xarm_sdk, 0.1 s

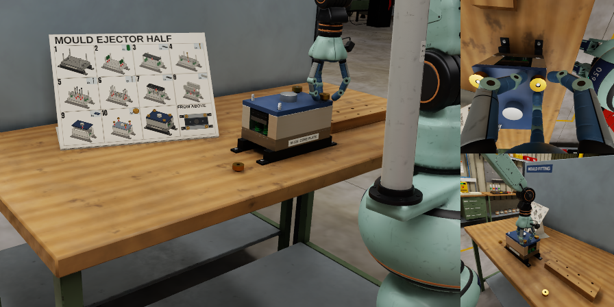R 354 -74 1048, 0 0 -100, -90 45 0, 39, tips 0 -27 146, 24 14 147, -24 14 147. Base. Camera -540 973 1380, 72 -60 -35, -63 -78 4
arm.set_servo_cartesian([354.4, -73.7, 1047.7, 179.9, -0.2, -116.5])
arm.set_gripper_position(233)
arm.move_thumb(0.0, -27.0, 146.3)
arm.move_index(23.8, 14.0, 146.9)
arm.move_middle(-24.1, 13.8, 146.7)
base.move(0.0, 0.0, 0.0)

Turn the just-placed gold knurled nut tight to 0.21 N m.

arm.set_servo_cartesian([354.4, -73.9, 1047.7, 179.9, -0.2, -116.7])
arm.set_gripper_position(214)
arm.move_thumb(0.0, -22.1, 146.3)
arm.move_index(21.2, 12.4, 146.8)
arm.move_middle(-19.5, 11.3, 146.7)
base.move(0.0, 0.1, 0.0)
